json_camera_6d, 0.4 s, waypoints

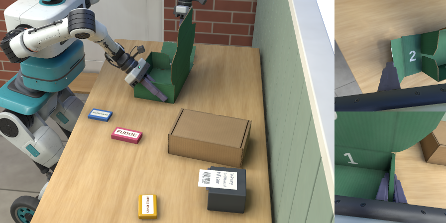R -11 -59 1963, 73 65 19, -29 55 -79, 10. L 63 -315 2271, -9 95 31, -25 28 -93, 0. Base. Camera 1869, 1 -82 -57
{"right": {"position": [-0.011, -0.059, 1.963], "rotation": [0.617, -0.523, -0.588, -0.287, 0.546, -0.787], "gripper": 0.010}, "left": {"position": [0.063, -0.315, 2.271], "rotation": [0.963, 0.160, -0.215, -0.253, 0.278, -0.927], "gripper": 0.000}, "base": [0.000, 0.000, 0.000]}

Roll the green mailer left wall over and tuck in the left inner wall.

{"right": {"position": [-0.007, -0.046, 1.969], "rotation": [0.578, -0.551, -0.602, -0.306, 0.538, -0.785], "gripper": 0.008}, "left": {"position": [0.047, -0.272, 2.234], "rotation": [0.964, 0.161, -0.214, -0.226, 0.062, -0.972], "gripper": 0.001}, "base": [0.000, 0.000, 0.000]}
